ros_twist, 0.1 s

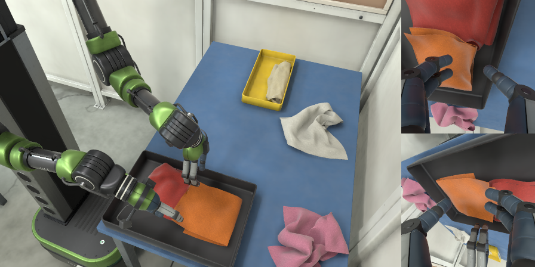R 563 -171 109, 46 24 -86, -88 23 -41, 50, tips 0 -34 145, 12 33 147, -12 33 147. L 578 -12 86, 13 -14 -98, 2 99 -14, 47, tips 0 32 145, 12 -32 147, -12 -31 147. Base. Camera 790 -508 892, -25 61 -75, 93 38 0

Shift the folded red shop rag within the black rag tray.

right_twist: {linear: {x: 0.000, y: 0.000, z: 0.000}, angular: {x: 0.00, y: 0.00, z: 0.00}}
right_gripper: {position: 0.050}
right_thumb: {thumb_x: 0.000, thumb_y: 0.000, thumb_z: 0.000}
right_index: {index_x: 0.000, index_y: 0.000, index_z: 0.000}
right_middle: {middle_x: 0.000, middle_y: 0.000, middle_z: 0.000}
left_twist: {linear: {x: 0.013, y: -0.005, z: -0.040}, angular: {x: 0.00, y: 0.00, z: 0.00}}
left_gripper: {position: 0.047}
left_thumb: {thumb_x: 0.000, thumb_y: 0.000, thumb_z: 0.000}
left_index: {index_x: 0.000, index_y: 0.000, index_z: 0.000}
left_middle: {middle_x: 0.000, middle_y: 0.000, middle_z: 0.000}
cmd_vel: {linear: {x: 0.000, y: 0.000}, angular: {z: 0.00}}
